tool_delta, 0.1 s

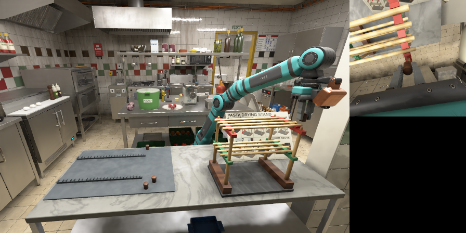R 530 221 608, 0 100 -8, 100 1 10, 24. Base. Camera 589, 0 34 94, 100 0 0

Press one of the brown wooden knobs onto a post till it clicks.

R500504500500500500490 B500500500
